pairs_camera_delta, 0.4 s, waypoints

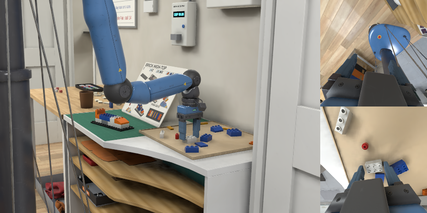R 115 115 1572, -1 98 19, 80 -10 59, 58. L -577 41 1572, -3 99 11, 90 8 -43, 94. Base. Camera 451, 1 -98 -19

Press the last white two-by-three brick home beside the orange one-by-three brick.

R: position x=+0 y=+7 z=+1 rotation rx=+0.0 ry=-0.5 rz=-0.2 | L: position x=+0 y=+0 z=+0 rotation rx=+0.0 ry=-0.1 rz=+0.3 | base forward=+0 left=+0 turn_left=+0.0
